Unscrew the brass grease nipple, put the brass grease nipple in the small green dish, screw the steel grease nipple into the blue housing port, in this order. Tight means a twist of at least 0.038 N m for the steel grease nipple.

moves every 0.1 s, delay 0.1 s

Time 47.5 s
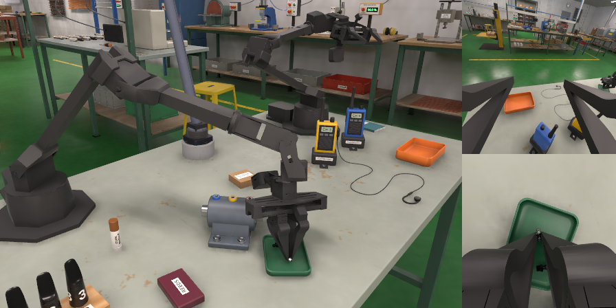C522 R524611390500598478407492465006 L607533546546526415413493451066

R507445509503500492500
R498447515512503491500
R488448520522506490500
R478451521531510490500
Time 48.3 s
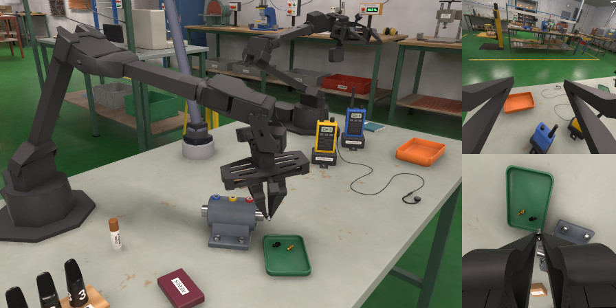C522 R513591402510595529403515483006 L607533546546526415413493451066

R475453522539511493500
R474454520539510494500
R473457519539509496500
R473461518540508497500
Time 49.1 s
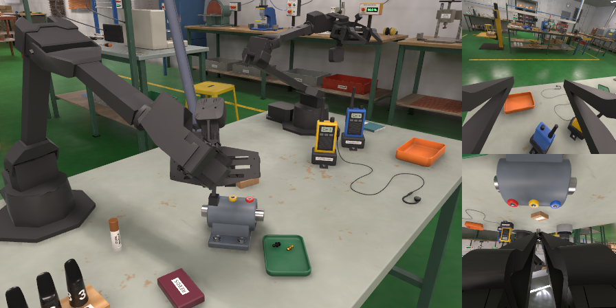C522 R496576413521541589402512518006 L607533546546526415413493451066

R488511506523503501500
R493514503516502501500
R496512501511502500500
hold
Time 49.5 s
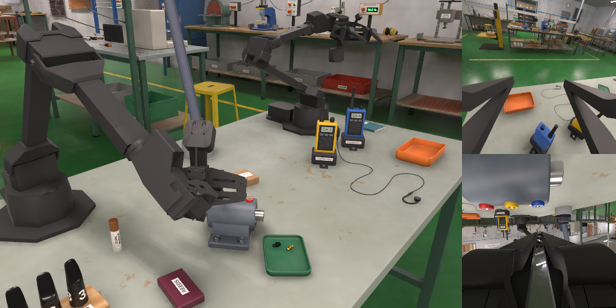C522 R493581415522522595402505521006 L607533546546526415413493451066

hold
hold
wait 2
R500496497
hold
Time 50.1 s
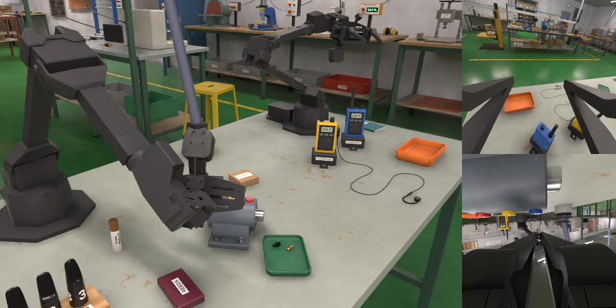C522 R493582416522520595403504522006 L607533546546526415413493451066

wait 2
R501496498499501498500
R503497498
R504499498498500498500
R504501499498500498500
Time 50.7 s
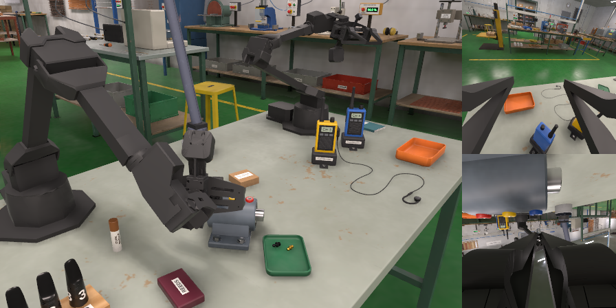C522 R493582415523520595403504522006 L607533546546526415413493451066

R504502500
R504502501
R503501501
R503501502
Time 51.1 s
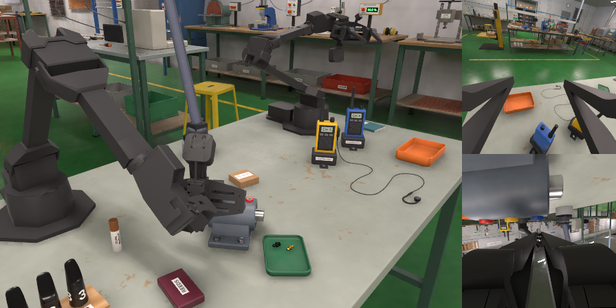C522 R493584415523521595403504523006 L607533546546526415413493451066

R502499502499499499500
hold
hold
hold
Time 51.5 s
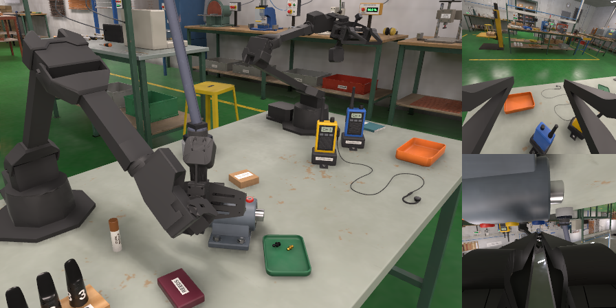C522 R493585415523521595403504523006 L607533546546526415413493451066

hold
R501496502
R501497503
R501499503
R501501503
R500502503
R500502503
R500502503
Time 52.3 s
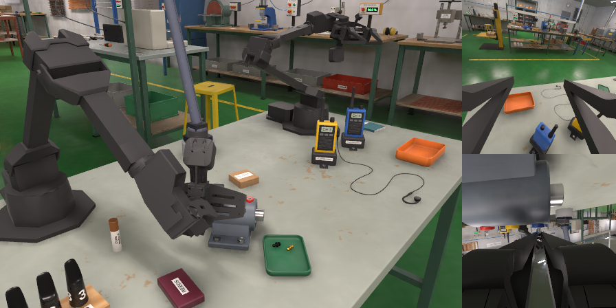C522 R493587415523522595403505523006 L607533546546526415413493451066

R500501503
R500501503
hold
hold
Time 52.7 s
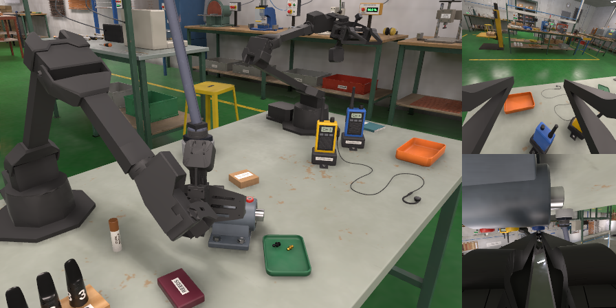C522 R493587415523521595403505523006 L607533546546526415413493451066

hold
hold
R500500502500499500516
R500498501
R501494501
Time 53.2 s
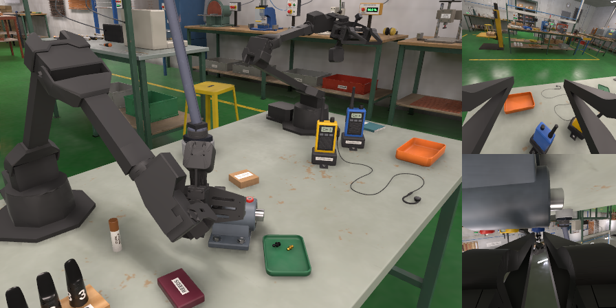C522 R493588415523521595403505523020 L607533546546526415413493451066

R501492501
R502488501500500498500
R503484501499499496500
R504477501498499495500
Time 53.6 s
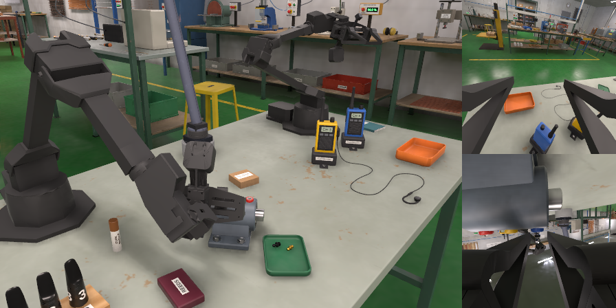C522 R493587415523521595403504522022 L607533546546526415413493451066

R505471501497499494500
R505467501492499492500
R504468502486498490500
R502475504476495487500
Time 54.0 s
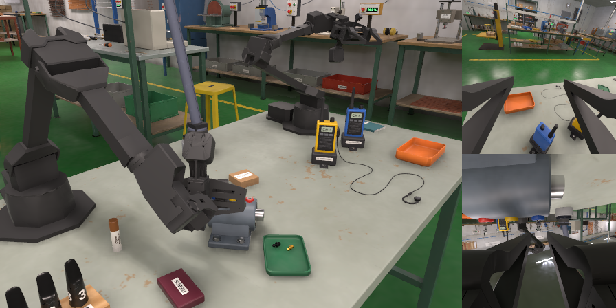C522 R493582415523524594403508521022 L607533546546526415413493451066

R501483506466491484500
R500490508459487482500
R499493508455483482500
R499493506453480483500
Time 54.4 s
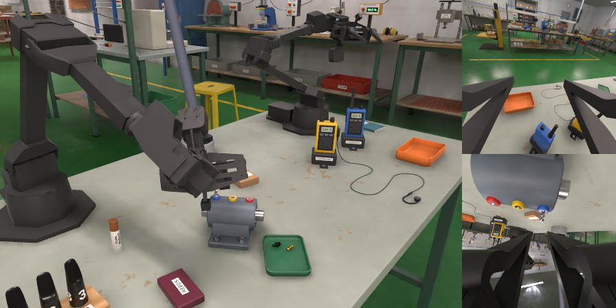C522 R493581417519555581404529502022 L607533546546526415413493451066

R500492504453477485500
R501491503453475487500
R503489501454473489500
R504487500456472492500
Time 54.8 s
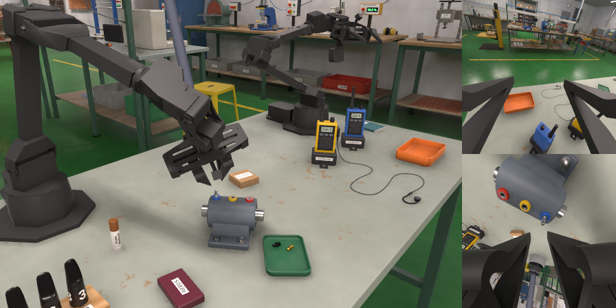C522 R492583418510586549413532462022 L607533546546526415413493451066

R503487499460473494500
R501490499466477497500
R500493499473481499500
R499500499481487501500
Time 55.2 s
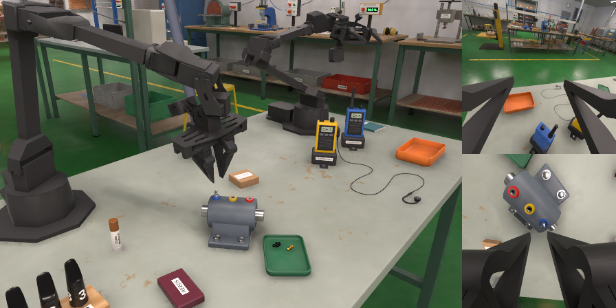C522 R491584418502599515429512431022 L607533546546526415413493451066

R498505499488492501500
R498505499
hold
hold
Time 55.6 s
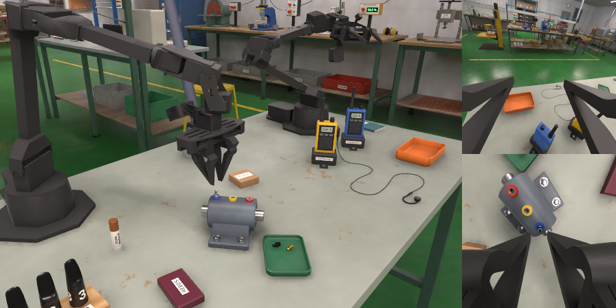C522 R490586418500600505434504425022 L607533546546526415413493451066

hold
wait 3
R501500501500500499493
R502503501
R502506500500500500500
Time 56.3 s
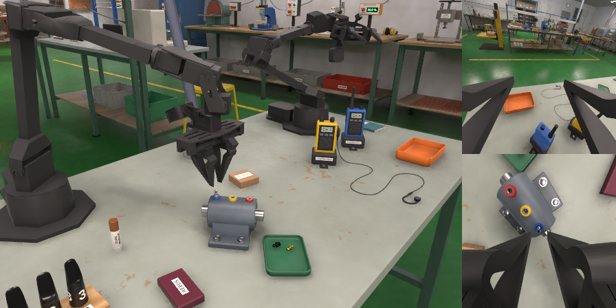C522 R490586418500600505434504425015 L607533546546526415413493451066

R501508500
R501509499
R501508499
R501506499
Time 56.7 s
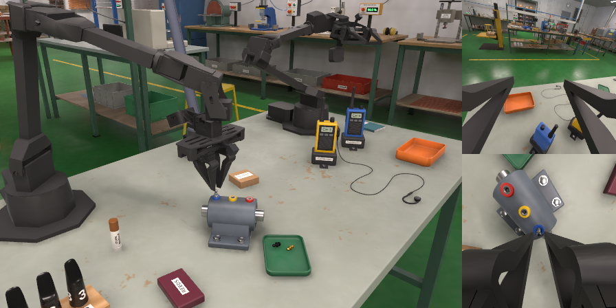C522 R490590418499600505434503425015 L607533546546526415413493451066

R501504499
hold
hold
hold
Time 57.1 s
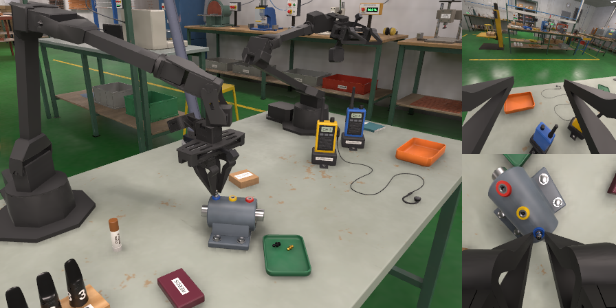C522 R490592418499600505434503425015 L607533546546526415413493451066

hold
hold
R501497499500500499485
hold
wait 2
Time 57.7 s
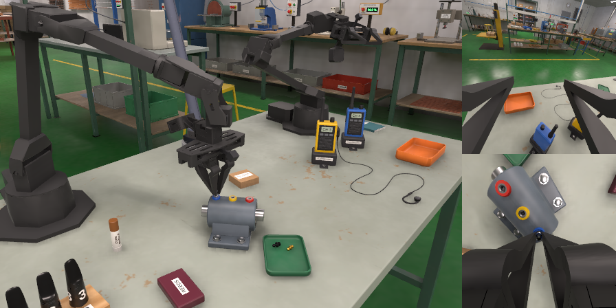C522 R490592418499600505434503425006 L607533546546526415413493451066

R502496500500508499500
R504493500500521499500
R505492501500539500500
R506491501500554500500
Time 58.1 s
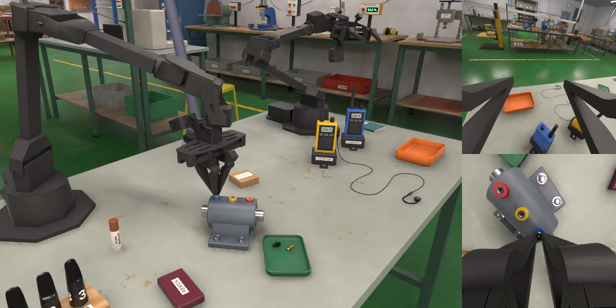C522 R490592418499600505424503435006 L607533546546526415413493451066

R506491501500565501500
R507491501500569501500
R507491500500571502500
R506492499500572502500
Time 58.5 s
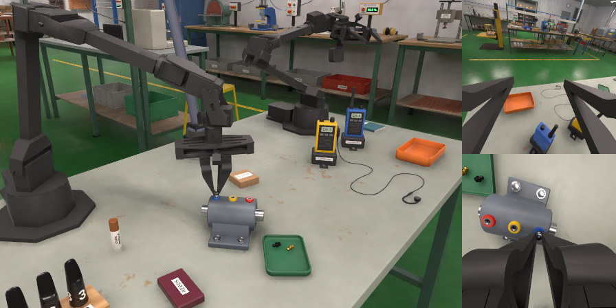C522 R491592418499600506400499504006 L607533546546526415413493451066

R506492498500572502500
R506492497500572502500
R505492497500572502500
R505492497500572502500
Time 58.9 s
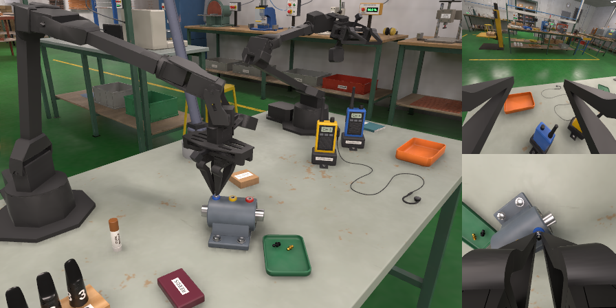C522 R491592418499600506437495578006 L607533546546526415413493451066

R504492497500572502500
R503492497500572502500
R502491497500572502500
R501490497500572501500
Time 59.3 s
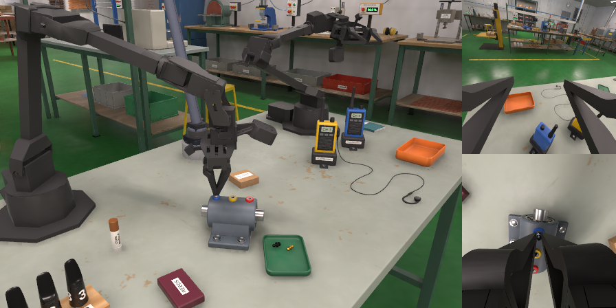C522 R492592417499600505507495600006 L607533546546526415413493451066

R500490498500572501500
R500490498500572501500
R500490499500572501500
R500490499500572501500
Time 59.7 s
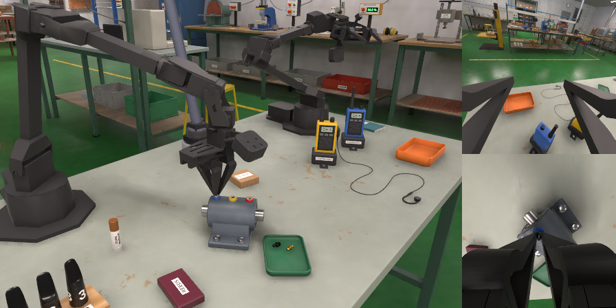C522 R491592416499600505585498552006 L607533546546526415413493451066

R500490500500571501500
R500490501500571501500
R500490502500572501500
R501491503500572501500
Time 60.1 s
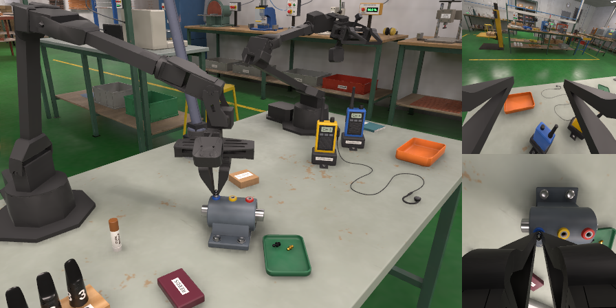C522 R491592416499600505596503471006 L607533546546526415413493451066

R501491503500571501500
R501491503500571501500
R501491503499566500500
R502491503499557500500
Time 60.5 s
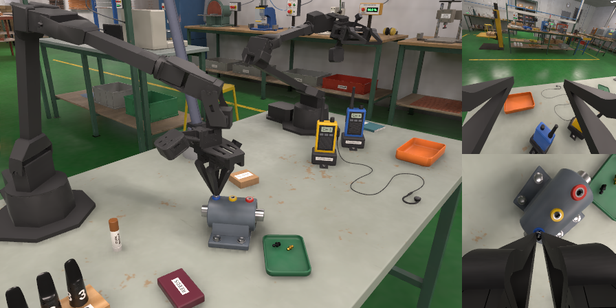C522 R490592417498600506541506409006 L607533546546526415413493451066

R502491503499541499500
R502491502499523498500
hold
hold
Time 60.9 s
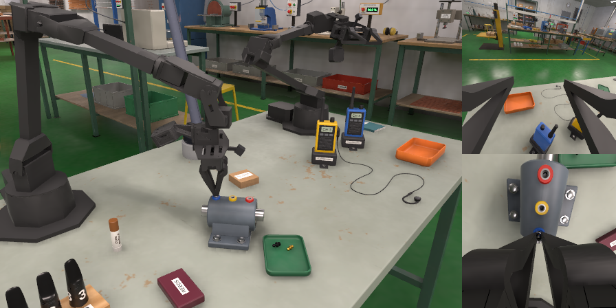C522 R490592417499600506497506400006 L607533546546526415413493451066

R503490501499486496515
R503490500499470496500
R503490500499451495500
R503490500499439494500
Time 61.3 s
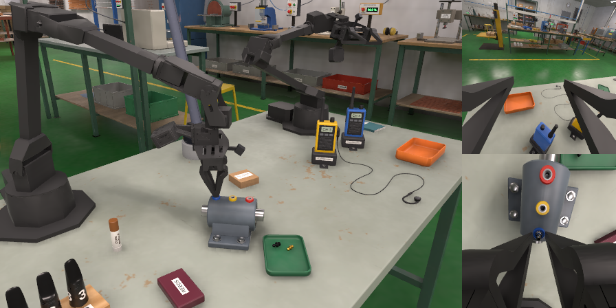C522 R490592417499600505516505401021 L607533546546526415413493451066

R504490500499432493500
R504490500499430493500
R504491500499429493500
R504491500499429494500
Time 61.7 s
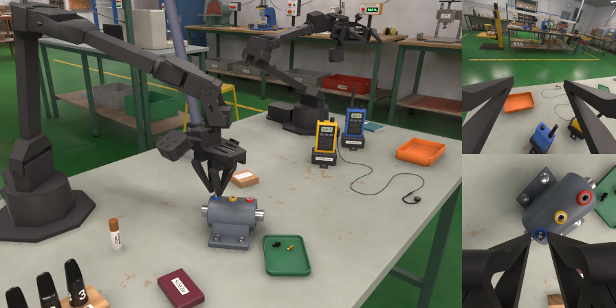C522 R490592417499600505581504442021 L607533546546526415413493451066

R503491500499428494500
R503491500499429494500
R504491500500429494500
R504491500500429493500
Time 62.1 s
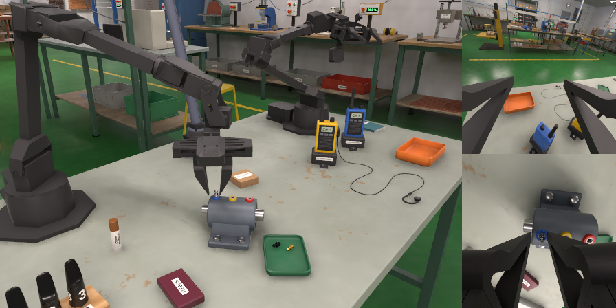C522 R490592417499600505598500522021 L607533546546526415413493451066

R504491500500429493500
R504491500499429493500
R504491499499429493500
R504491499499429493500
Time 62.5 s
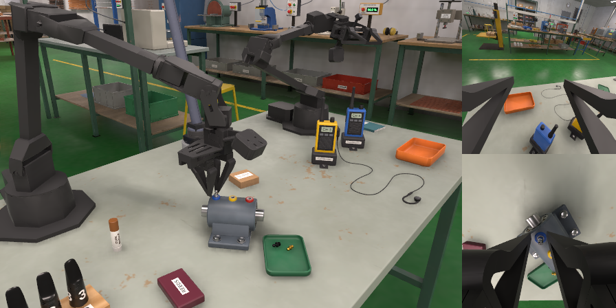C522 R490592417499600506548495587021 L607533546546526415413493451066

R504491499499429493500
R504491499499429493500
R504491499499429493500
R504491499499429494500
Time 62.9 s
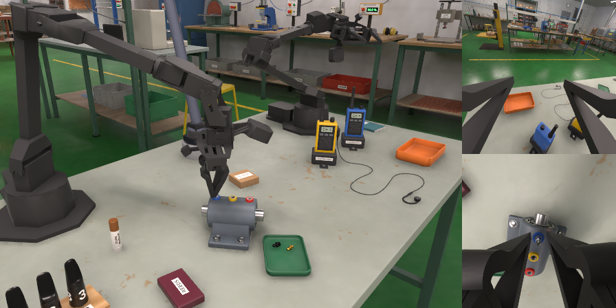C522 R490592417499600506467494594021 L607533546546526415413493451066

R503491499499429494500
R503491499499429494500
R504491499499429493500
R504491499499429493500
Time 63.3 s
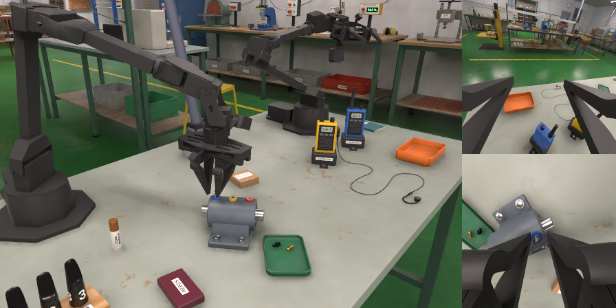C522 R490592417499600506407497538021 L607533546546526415413493451066

R504491500499429493500
R504491500499429493500
R503491500499429494500
R503491500499431494500
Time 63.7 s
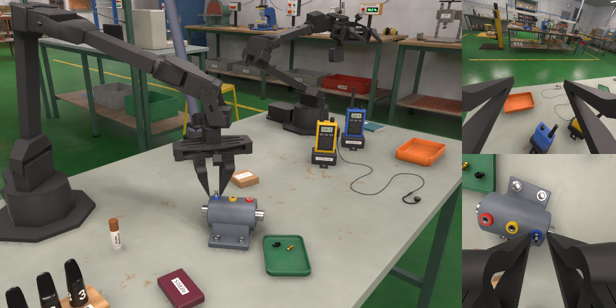C522 R490592417499600505410502456021 L607533546546526415413493451066

R503491500499438494500
R503491500500449495500
R503491500500467495500
hold
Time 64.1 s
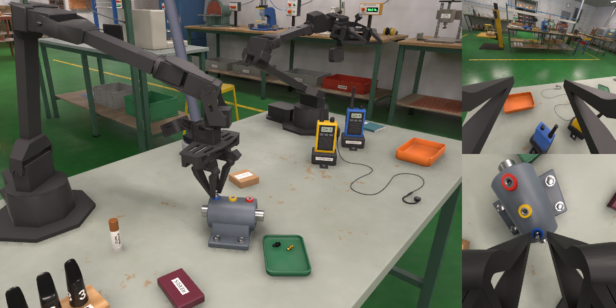C522 R490592417499600505459504409021 L607533546546526415413493451066

hold
hold
R503491499499500497479
hold
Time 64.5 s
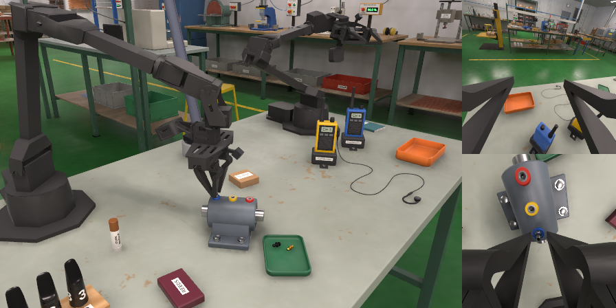C522 R490592417499600506467505406020 L607533546546526415413493451066

hold
hold
R503491499499502498500
R504491500499514498500
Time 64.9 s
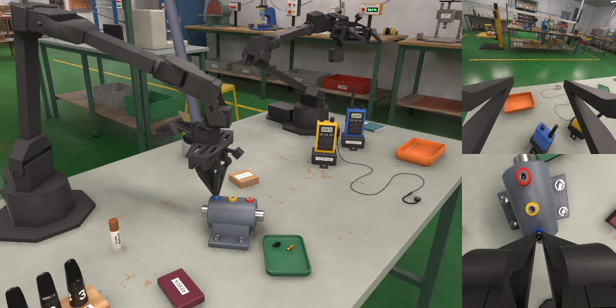C522 R490592417499600506467505406006 L607533546546526415413493451066

R505492501499529499500
R505492502500547500500
R506492502500560501500
R506492502500567501500
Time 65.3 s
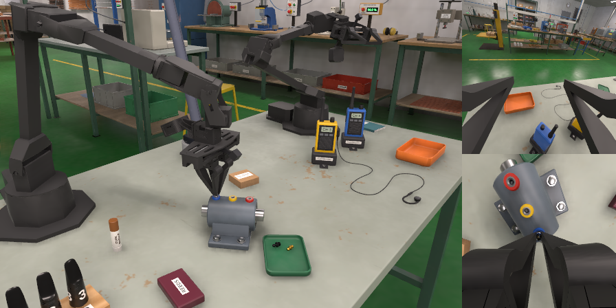C522 R490592418499600505434504425006 L607533546546526415413493451066

R506492502500570502500
R506492501500570502500
R506492500500571502500
R506492499500571502500
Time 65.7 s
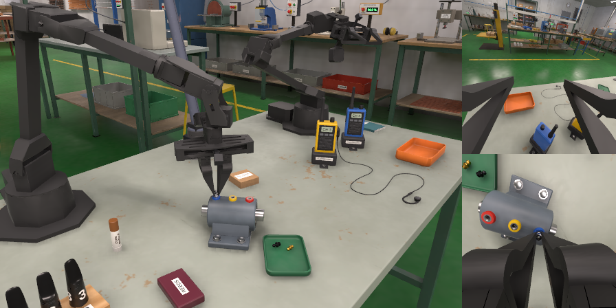C522 R491592418499600506400500497006 L607533546546526415413493451066

R506491498500571502500
R505491497500571502500
R505491497500571502500
R505491497500572502500
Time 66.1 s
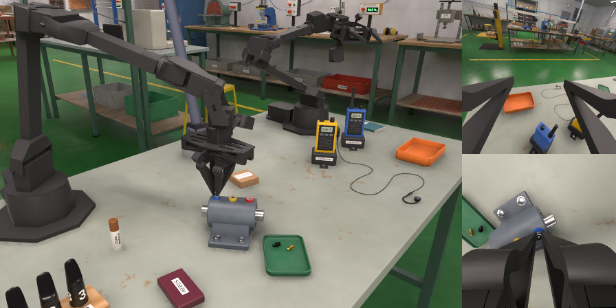C522 R491592418499600505431496572006 L607533546546526415413493451066

R505491497500572502500
R504491497500572502500
R504491497500571501500
R502490497500571501500
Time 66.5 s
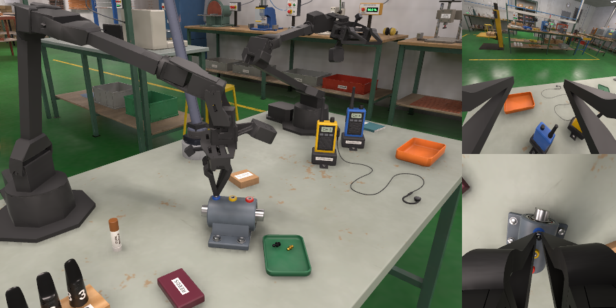C522 R492592417499600505509495599006 L607533546546526415413493451066

R501490498500571501500
R501490498500572501500
R501490498500572501500
R500490499500571501500
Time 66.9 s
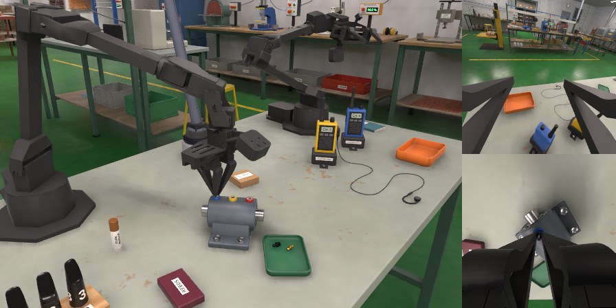C522 R491592416499600505580498560006 L607533546546526415413493451066

R500490499500571500500
R500490500500571500500
R500490500500572500500
R500490501500571501500
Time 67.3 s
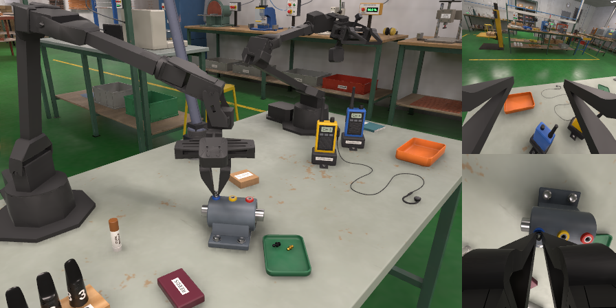C522 R491592416499600505598502480006 L607533546546526415413493451066

R501490502500571501500
R501490503500571501500
R501490503499569501500
R502490502499561500500
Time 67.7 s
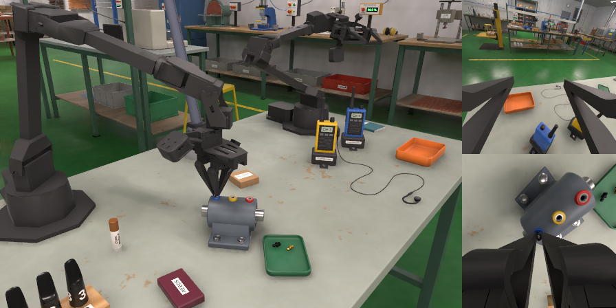C522 R490592417499600506550506414006 L607533546546526415413493451066

R502490502499550500500
R502490501499532498500
hold
R502490501499505497500
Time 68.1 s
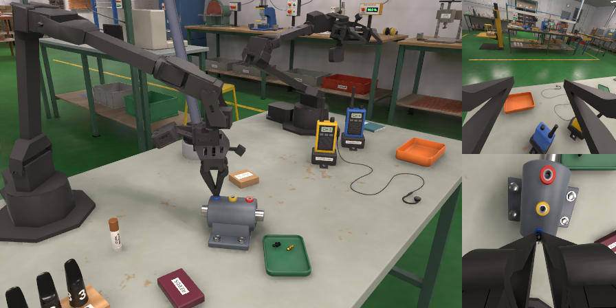C522 R490592417499600506498505400006 L607533546546526415413493451066

hold
R503490501499498497515
R503490500499486496500
R504489500499470496500
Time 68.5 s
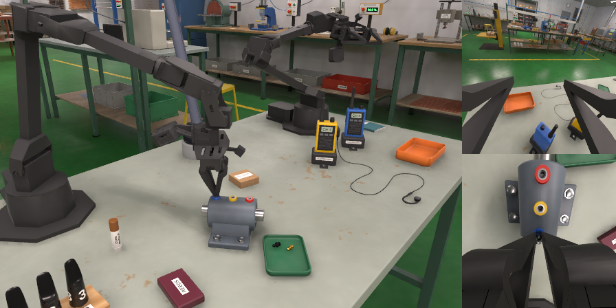C522 R490592417499600505497505400016 L607533546546526415413493451066

R504489500499452495500
R504490501499439494500
R505490501500432493500
R505490501500430493500
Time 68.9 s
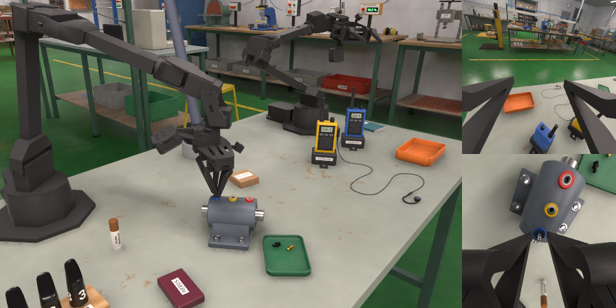C522 R490592417498600505551505414021 L607533546546526415413493451066

R504490501500429493500
R504490500499429493500
R504490500499429493500
R504490500499429493500
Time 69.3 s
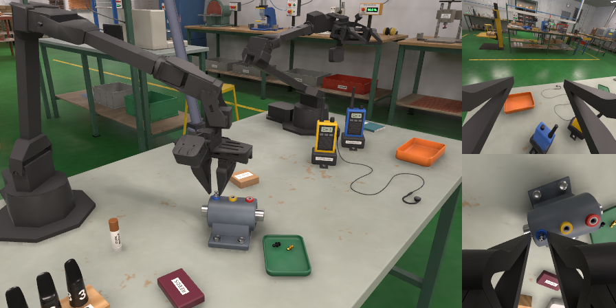C522 R490592417499600505598502480021 L607533546546526415413493451066

R504490500499429493500
R504490499499428493500
R504490499499428493500
R504490499499429493500
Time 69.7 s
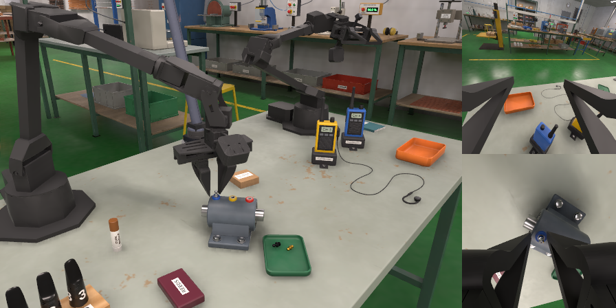C522 R490592417499600505580498560021 L607533546546526415413493451066

R504490500499429494500
R504489500499429494500
R504489500499429493500
R505489500500429493500
